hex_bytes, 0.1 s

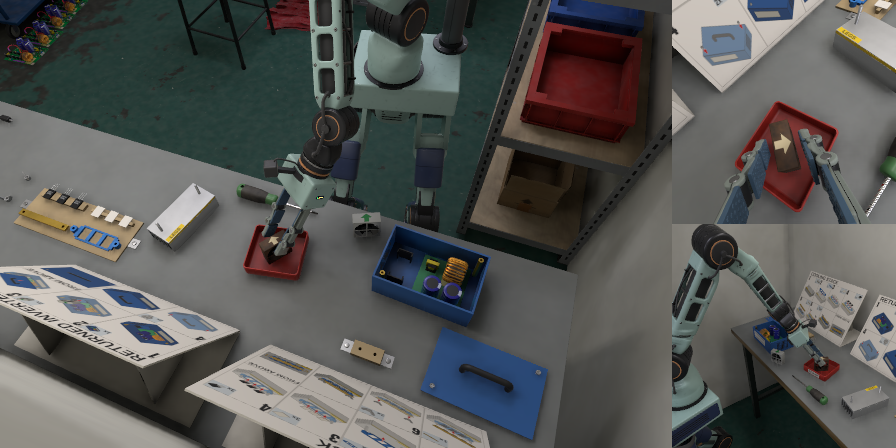R -166 807 482, -48 82 -32, -55 0 84, 42. Base. Camera 875, -5 84 53, 100 5 0

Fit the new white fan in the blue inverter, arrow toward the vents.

8218007D1800800800B24800800800
